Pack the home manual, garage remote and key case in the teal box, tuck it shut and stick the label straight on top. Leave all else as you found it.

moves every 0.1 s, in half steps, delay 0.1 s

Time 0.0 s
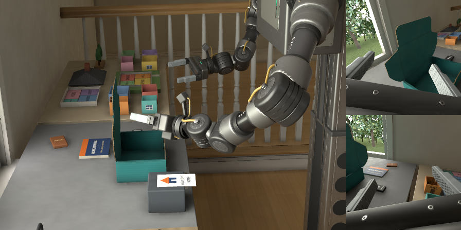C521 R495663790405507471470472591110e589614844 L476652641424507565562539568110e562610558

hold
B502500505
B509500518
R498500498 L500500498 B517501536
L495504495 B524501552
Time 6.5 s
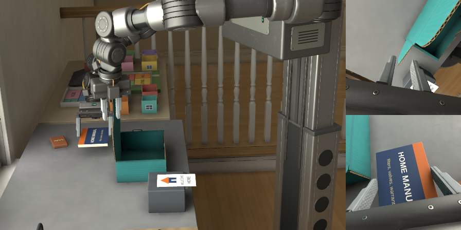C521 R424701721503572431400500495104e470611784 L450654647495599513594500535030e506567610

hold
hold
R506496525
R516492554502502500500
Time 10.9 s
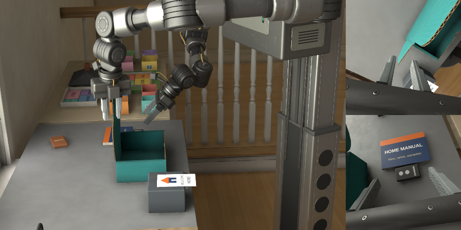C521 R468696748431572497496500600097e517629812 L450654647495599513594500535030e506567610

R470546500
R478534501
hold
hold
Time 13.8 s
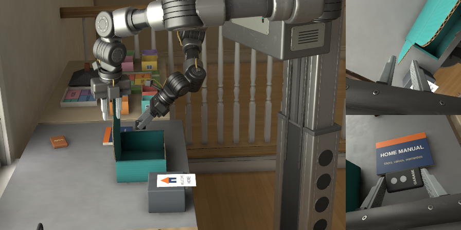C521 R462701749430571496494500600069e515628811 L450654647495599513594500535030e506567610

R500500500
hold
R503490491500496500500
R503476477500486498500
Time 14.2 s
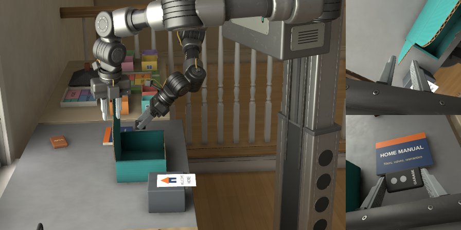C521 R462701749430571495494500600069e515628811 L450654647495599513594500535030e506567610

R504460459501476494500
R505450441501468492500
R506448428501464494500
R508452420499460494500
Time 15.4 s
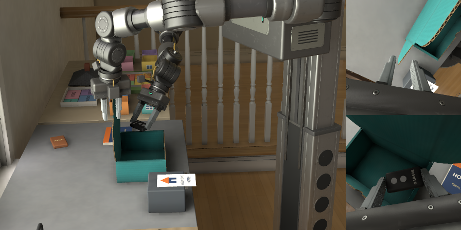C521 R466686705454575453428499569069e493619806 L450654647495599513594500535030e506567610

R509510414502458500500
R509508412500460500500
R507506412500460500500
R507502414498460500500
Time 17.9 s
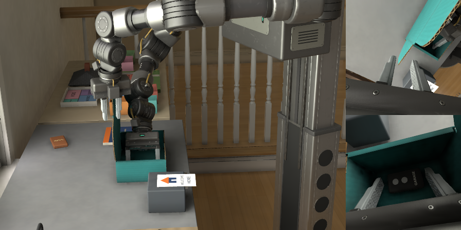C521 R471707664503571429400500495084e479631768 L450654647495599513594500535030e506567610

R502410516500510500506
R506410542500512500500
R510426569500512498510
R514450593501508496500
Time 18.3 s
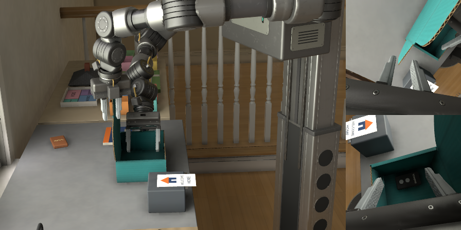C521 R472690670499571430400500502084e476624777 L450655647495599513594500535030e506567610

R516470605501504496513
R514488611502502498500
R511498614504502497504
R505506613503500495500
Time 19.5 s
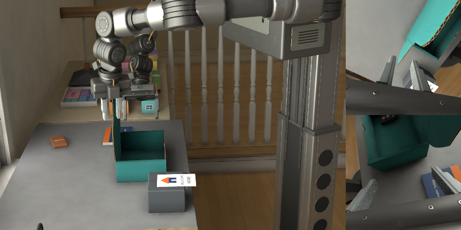C521 R464690735501576435400504503108e490595818 L450654647495599513594500535030e506567610

R415508569505494503500
R413510557505494505500
R424518544505494505500e467508470
R452532515505494503500e471520466
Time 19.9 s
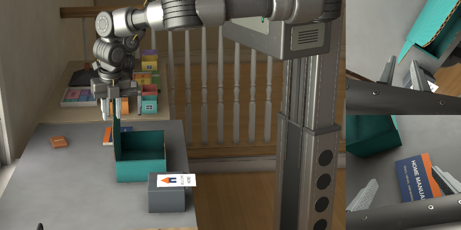C521 R446692748501578437400501500108e487594817 L450654647495599513594500535030e506567610

R476544491
R495550479502498502500
R501546480
R502530486
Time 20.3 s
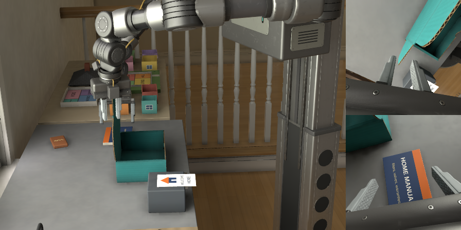C521 R442701747502579438400500497108e482600810 L450654647495599513594500535030e506567610

hold
hold
hold
R503516493
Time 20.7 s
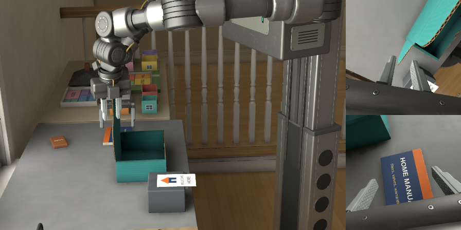C521 R442703746502579439400500497108e482603807 L450654647495599513594500535030e506567610

R502534488
R504542483
R500534486
R501522492
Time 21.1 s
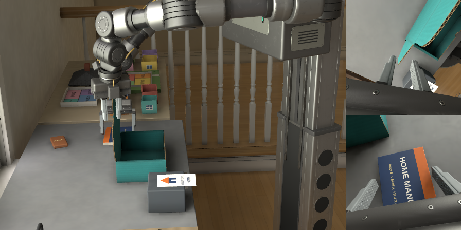C521 R442710744502579439400500497108e481607804 L450654647495599513594500535030e506567610

hold
hold
R502498500500500500460
R500498500500500500460
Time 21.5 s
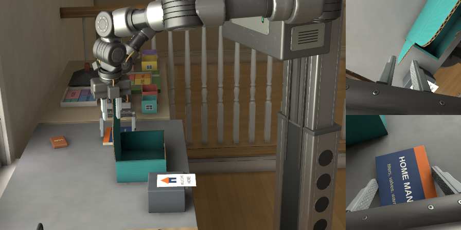C521 R442712743502579439400500497108e481609802 L450654647495599513594500535030e506567610

R500500500500500500460
R500500500500500500460
R500496500500500500490
R500478502500500500490
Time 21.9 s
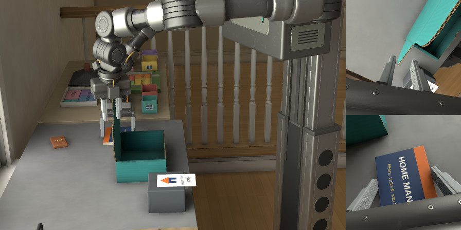C521 R442712743502579439400500497104e481609803 L450654647495599513594500535030e506567610

R499458506500500500490
R499450510
R501452510
R501468508
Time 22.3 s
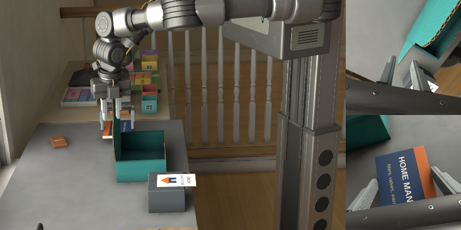C521 R442704744502579439400500497104e481604806 L450654647495599513594500535030e506567610

hold
hold
hold
R524490500
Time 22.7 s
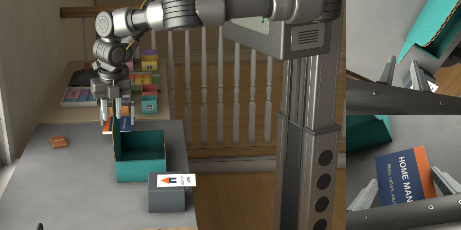C521 R442701745502579439400500497104e482601808 L450655647495599513594500535030e506567610

R553478502
R583464500
R597454488500500498500
R598450467
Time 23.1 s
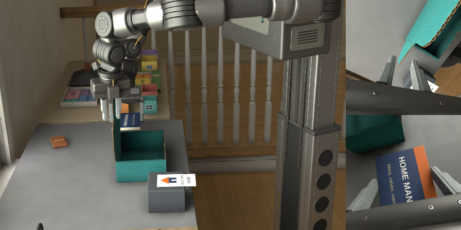C521 R454697745502579439400500497104e486597814 L450654647495599513594500535030e506567610

R587450445
R567456421498498500500
R548462404
R531472392498500502500
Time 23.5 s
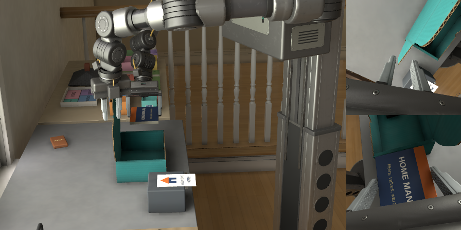C521 R470687732502579439400500497104e490592820 L450654647495599513594500535030e506567610

R517480386
R505488382
R495496383
R487504383500500502500
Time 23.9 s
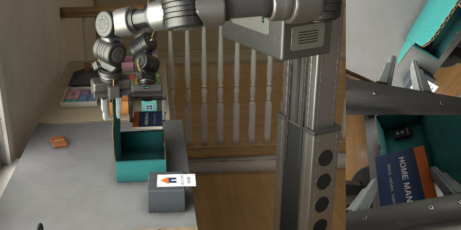C521 R473684709501579438400500497104e484602810 L450654647495599513594500535030e506567610

R482514390502500502500e456550405
R482528408502498500500e465544414
R484544432500498498500e480540430
R493556465
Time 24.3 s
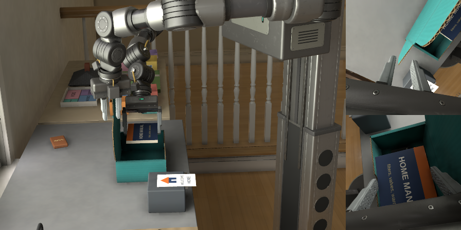C521 R469688688502579439400500496104e475612792 L450655647495599513594500535030e506567610

R497558490
R500560502
R503560504
R500554502
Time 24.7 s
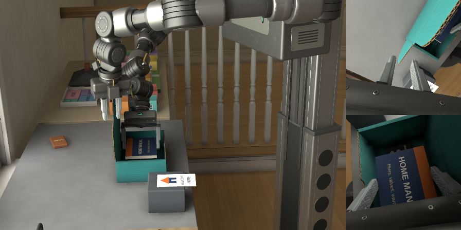C521 R469700685503579438400500496104e476619785 L450654647495599513594500535030e506567610

R500548500
R498536500
R502526502500500500510
R502514502
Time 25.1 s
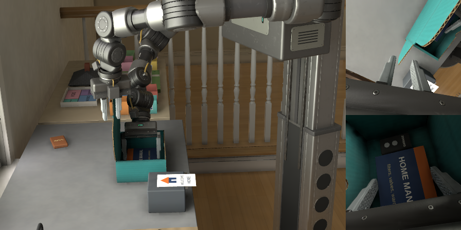C521 R469710685503579438400500496104e479624782 L450655647495599513594500535030e506567610

hold
hold
hold
hold
R500476500
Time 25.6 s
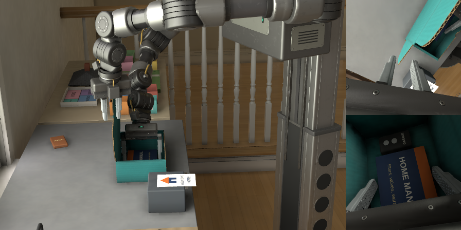C521 R469711686502579438400500496110e479625782 L450654647495599513594500535030e506567610

R500452500
R498428500
R502422502500504498500
R506430515501518494500
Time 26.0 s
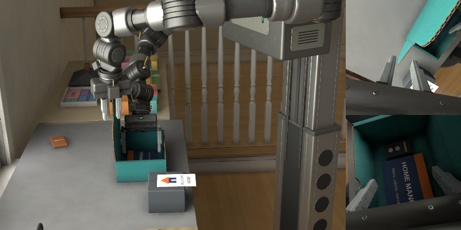C521 R469700686502579438400500496110e477621785 L450654647495599513594500535030e506567610

R515450532501530492500
R521462560501536494500
R524468581501536496500
R517474601502536498500
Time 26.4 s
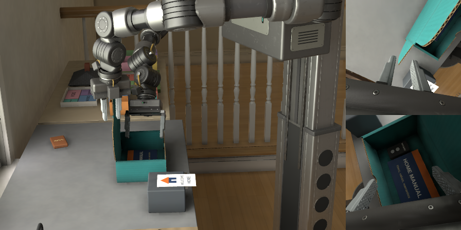C521 R471691692495579439401504514110e479616794 L450655647495599513594500535030e506567610

R504484607500534502500
R482494610501532504500
R463502605501528506500
R442508598503526506500
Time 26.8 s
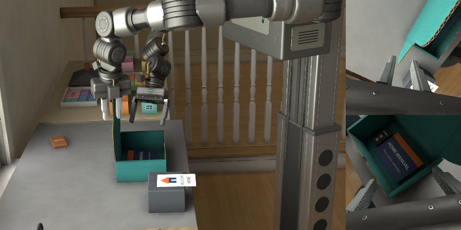C521 R471687716478580444408503540110e489606812 L450654647495599513594500535030e506567610

R428514588503524506500
R414516575503524508500
R409518566501524508500
R401516555501524506500
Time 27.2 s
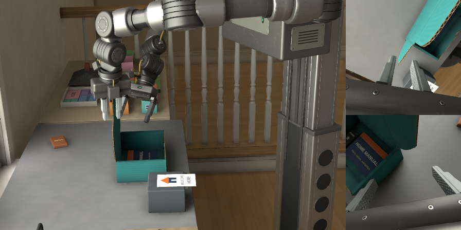C521 R455690733465579450417498555110e493599819 L450654647495599513594500535030e506567610

R396514548501522506500
R392508534501524506500
R386504523499526506500e476516473
R386500509497526507500
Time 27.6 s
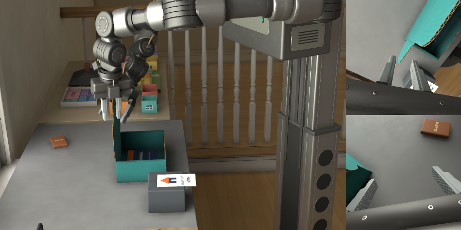C521 R434692742454578457427495568110e491600817 L450654647495599513594500535030e506567610

R386496497497528507500
R387494486495530505500
R388494478493532505500
R399502475491534507500
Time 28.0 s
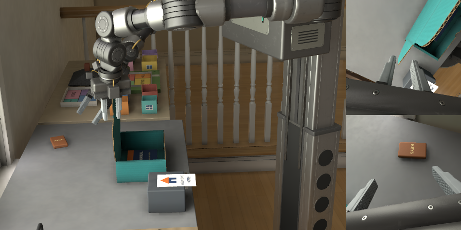C521 R410692741444574464442496581110e485605809 L450654647495599513594500535030e506567610

R411510473489536510500
R430530478491530507500
R449546481493520505500
R463550485497510505500
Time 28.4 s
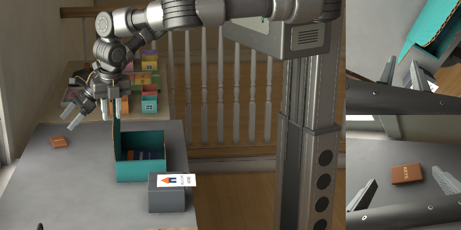C521 R394695737434570472460499592110e480615796 L450654647495599513594500535030e506567610

R474546490
R487528494
hold
hold
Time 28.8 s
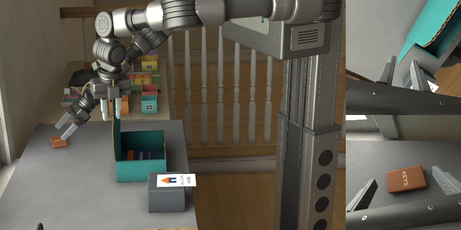C521 R388703735432568474464500593110e478621786 L450655647495599513594500535030e506567610

hold
hold
R494518499500502498500
R486534498
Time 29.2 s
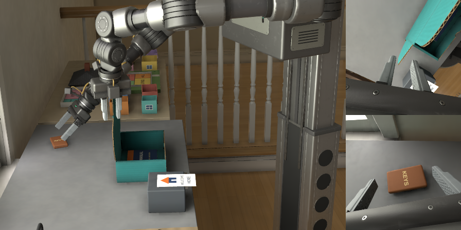C521 R388704735431568474464500593110e478621786 L450654647495599513594500535030e506567610

R483540494
R485534494
R493520495
hold
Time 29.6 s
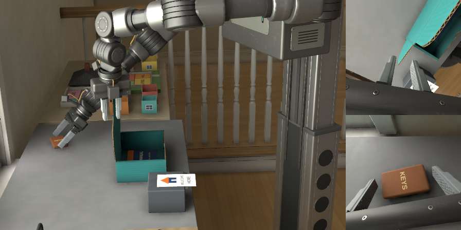C521 R385711734432568474465500594110e477625777 L450655647495599513594500535030e506567610

hold
R500500502500500500460
R500500502500500500460
R500500500500500500460
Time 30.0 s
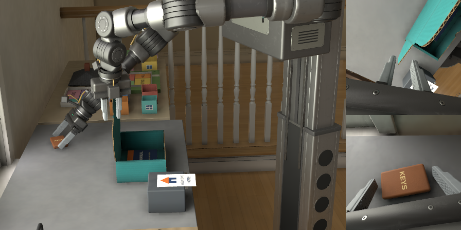C521 R385711734432568474465500594106e477626776 L450654647495599513594500535030e506567610

R500498500500500500460
R500498500500500500490
R500498500500500500490
R502496500500500500490
R504480501
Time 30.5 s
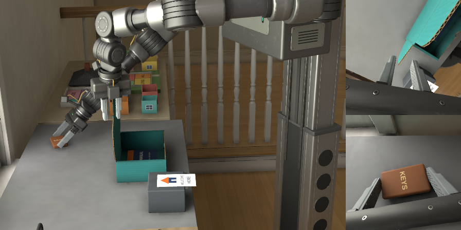C521 R385711734432568474465500594089e477626776 L450654647495599513594500535030e506567610

R509462503
R511450504
R513454504
R509470503
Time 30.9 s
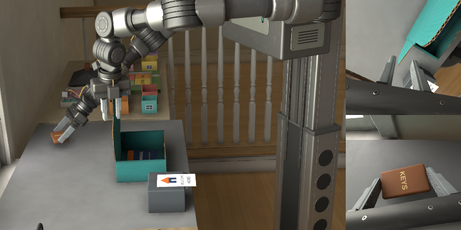C521 R387705734432569474465500594089e477622783 L450655647495599513594500535030e506567610

hold
hold
hold
hold
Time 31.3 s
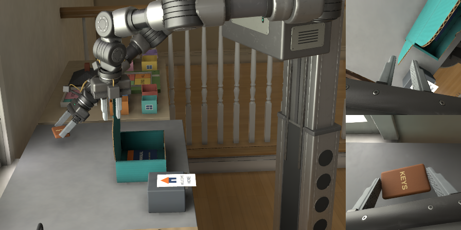C521 R388702735432569474465500594089e478620786 L450654647495599513594500535030e506567610

R527494504502496500500
R556490508504488497500
R587484515505480495500
R606482521505476495500
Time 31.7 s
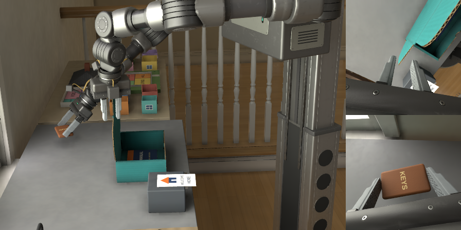C521 R393701735433569473462499592089e479619791 L450655647495599513594500535030e506567610

R616480521505474495500
R618480519503472495500
R617478515503472495500
R619480511503472495500
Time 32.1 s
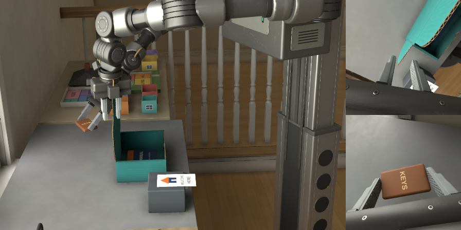C521 R415697740441573465446497584089e487610807 L450654647495599513594500535030e506567610

R622478504503470493500
R620476494501468494500
R616474481499468496500
R614474467497466496500
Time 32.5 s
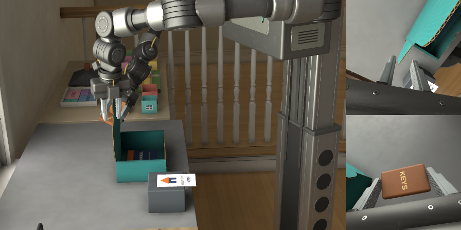C521 R439692740452575455430498572089e493601818 L450654647495599513594500535030e506567610

R608476450497466494500
R597478431495466495500
R578482412495466497500
R559486396496464499500e475536465
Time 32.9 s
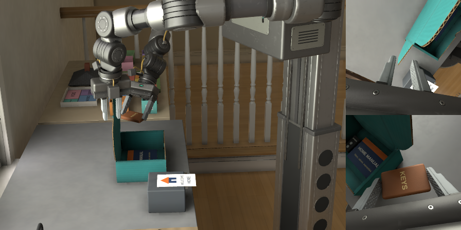C521 R461687731466576444415501553089e495598821 L450654647495599513594500535030e506567610

R540492387496466499500
R523496381496468499500
R508502379496470501500
R500504381494470503500
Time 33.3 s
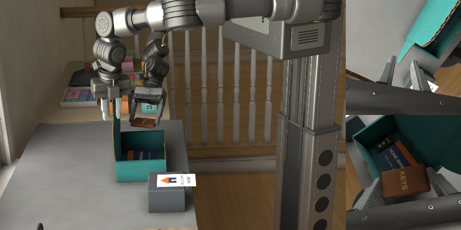C521 R470686709481574435405503532089e489607811 L450654647495599513594500535030e506567610

R495510385494468503500
R492516394492466503500
R492522420493468505500
R495532450493472505500
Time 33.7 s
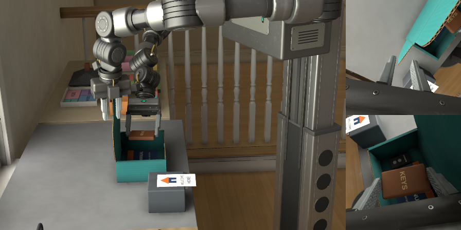C521 R469688685495571430400502509089e480618793 L450654647495599513594500535030e506567610

R499552478494482503500
R501568494
R502568502
R500556502
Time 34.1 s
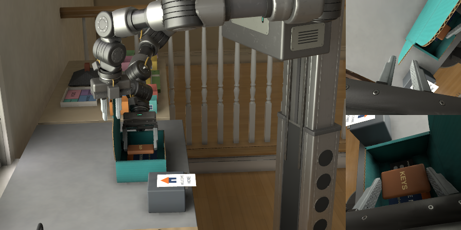C521 R468696678504568427400500495089e479623784 L450655647495599513594500535030e506567610

R500540500
R500528500502502500515
R502514502
R502504502500500500500
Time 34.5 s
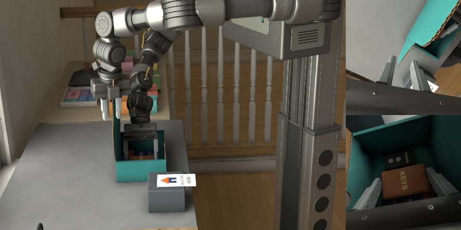C521 R468707678503568427400500496089e481628781 L450654647495599513594500535030e506567610

hold
hold
hold
R500476500
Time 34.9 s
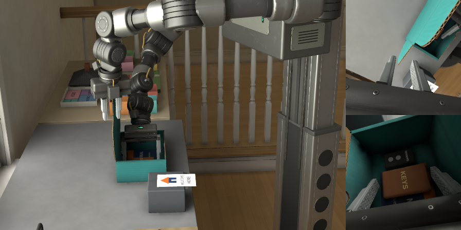C521 R469708678503568427400500496104e482628781 L450654647495599513594500535030e506567610

R500450502500502500488
R499434510504508499500
R501432522510516499476
R500432553514522496500
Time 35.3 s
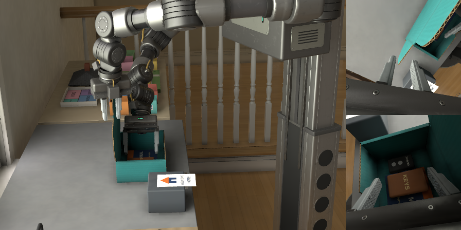C521 R469698680501570428400501500085e480624785 L450655647495599513594500535030e506567610

R496436581515528494482
R488442599514528496500
R480444600512528498486
R476444599510528499500
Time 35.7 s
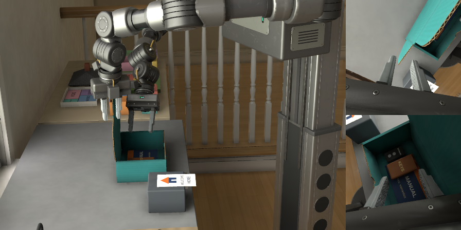C521 R467685697490576436402502519053e481613799 L450654647495599513594500535030e506567610

R474442599510530501491
R477442601508532501500
R478444600508532499500
R471444593506534497500
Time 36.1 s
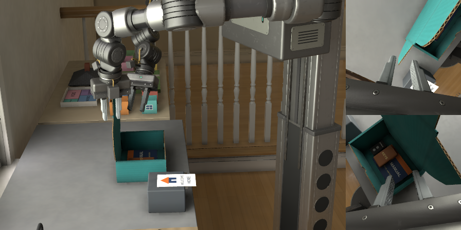C521 R462673717477580445408501540038e485598813 L450655647495599513594500535030e506567610

R461446581504536497500
R453458553502530500500
R453472523502520500500
R469486507
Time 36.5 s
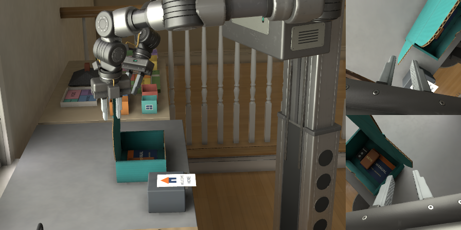C521 R454663731466582453419500559038e490584822 L450654647495599513594500535030e506567610

R486494500
hold
hold
hold
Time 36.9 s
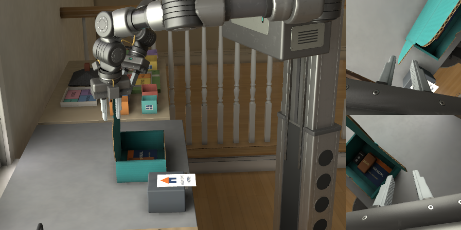C521 R451662732466582455421501561038e489584822 L450655647495599513594500535030e506567610

hold
hold
hold
R502500498
hold
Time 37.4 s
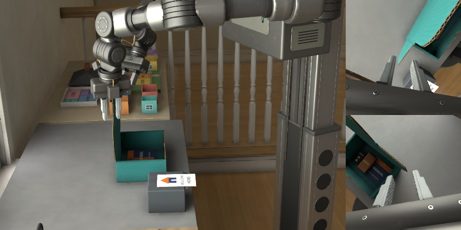C521 R451662732466582455421500561038e489584822 L450655647495599513594500535030e506567610

hold
R500500500
hold
R497508496 L500508500
R493518491 L500524502
